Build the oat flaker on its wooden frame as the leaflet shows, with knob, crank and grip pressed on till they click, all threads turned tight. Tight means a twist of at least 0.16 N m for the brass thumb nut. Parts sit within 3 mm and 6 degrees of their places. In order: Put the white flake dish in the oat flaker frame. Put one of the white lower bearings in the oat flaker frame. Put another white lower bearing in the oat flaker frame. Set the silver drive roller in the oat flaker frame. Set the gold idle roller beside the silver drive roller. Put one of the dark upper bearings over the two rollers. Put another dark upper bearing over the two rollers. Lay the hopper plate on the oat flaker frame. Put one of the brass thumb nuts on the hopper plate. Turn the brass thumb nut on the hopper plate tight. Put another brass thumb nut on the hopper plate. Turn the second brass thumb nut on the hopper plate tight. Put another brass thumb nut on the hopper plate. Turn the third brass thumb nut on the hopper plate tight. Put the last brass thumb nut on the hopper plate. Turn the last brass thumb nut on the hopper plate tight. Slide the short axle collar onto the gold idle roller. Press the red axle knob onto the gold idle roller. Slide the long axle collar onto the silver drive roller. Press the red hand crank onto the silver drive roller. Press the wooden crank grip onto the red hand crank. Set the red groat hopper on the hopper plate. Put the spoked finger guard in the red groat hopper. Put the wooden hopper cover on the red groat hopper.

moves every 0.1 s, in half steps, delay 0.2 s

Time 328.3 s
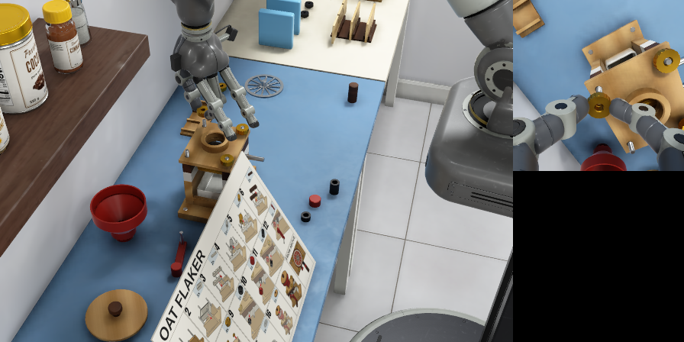C543 R469729548500600500568500426019t500478675i530626655m500521677r470626655e548602537

Re496504498
hold
R501500502
hold
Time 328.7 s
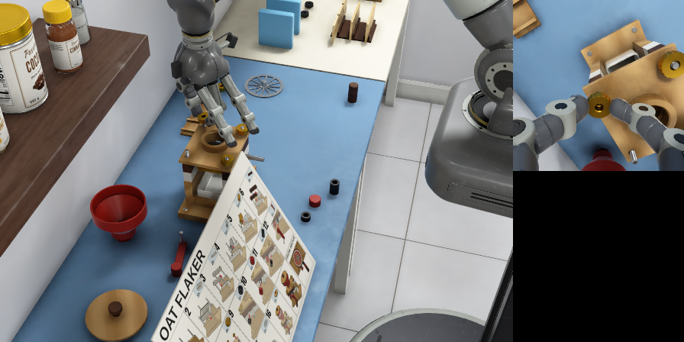C543 R469731548500600500568500426019t500478675i530626655m500521677r470626655e546603536

hold
R500508500
R500514500
R500510500
